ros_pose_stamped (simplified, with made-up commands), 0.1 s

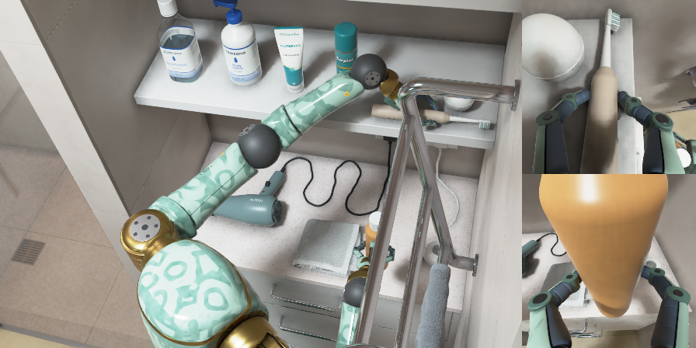R 430 0 221, 77 50 -40, 54 -84 0, 42, tips 0 -25 95, 0 28 95. L 602 13 488, 47 -56 -68, -82 -56 -11, 23, tips 0 12 96, 0 -21 96. Camera -134 -541 1465, 32 55 -77, 76 -63 -13
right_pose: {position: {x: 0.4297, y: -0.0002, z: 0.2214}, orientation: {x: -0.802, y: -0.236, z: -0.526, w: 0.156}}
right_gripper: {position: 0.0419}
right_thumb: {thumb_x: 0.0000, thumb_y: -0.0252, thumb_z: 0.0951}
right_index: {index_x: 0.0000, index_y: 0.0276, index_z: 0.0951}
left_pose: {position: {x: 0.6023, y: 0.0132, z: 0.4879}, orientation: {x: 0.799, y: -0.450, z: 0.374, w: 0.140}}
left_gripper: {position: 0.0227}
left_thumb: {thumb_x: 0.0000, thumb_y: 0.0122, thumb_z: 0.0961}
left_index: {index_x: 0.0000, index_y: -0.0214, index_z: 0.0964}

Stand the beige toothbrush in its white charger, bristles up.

right_pose: {position: {x: 0.4295, y: -0.0004, z: 0.2220}, orientation: {x: -0.802, y: -0.236, z: -0.526, w: 0.156}}
right_gripper: {position: 0.0274}
right_thumb: {thumb_x: 0.0000, thumb_y: 0.0115, thumb_z: 0.0746}
right_index: {index_x: 0.0000, index_y: -0.0228, index_z: 0.0590}
left_pose: {position: {x: 0.6045, y: 0.0180, z: 0.5013}, orientation: {x: 0.806, y: -0.433, z: 0.375, w: 0.150}}
left_gripper: {position: 0.0077}
left_thumb: {thumb_x: 0.0000, thumb_y: 0.0042, thumb_z: 0.0931}
left_index: {index_x: 0.0000, index_y: -0.0100, index_z: 0.0935}
